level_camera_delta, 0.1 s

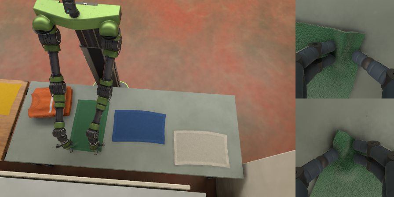R -626 1781 334, -1 100 0, -41 0 91, 22, tips 0 -19 143, 12 20 145, -12 20 145. L -401 1781 320, 0 100 0, 0 0 -100, 24, tips 0 19 143, 12 -22 145, -12 -22 145. Base. Camera 2599, 1 91 40, 100 -2 0

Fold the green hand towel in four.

R500502502500500500478t500520491i500483494m500483494 L500502502500500500476t500479491i500519494m500519494
